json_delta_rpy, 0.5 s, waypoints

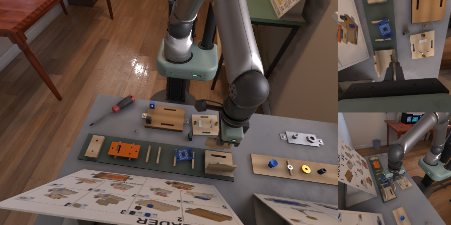R 589 187 862, 1 -1 -100, -100 0 -1, 5. Camera 874 52 1359, -59 -6 -80, -14 99 3

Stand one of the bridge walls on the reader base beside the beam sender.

{"arm": {"position": {"x": -128.7, "y": -143.2, "z": 0.2}, "rotation": {"roll": 0.4, "pitch": 0.3, "yaw": -0.1}, "grip": 0.00}}
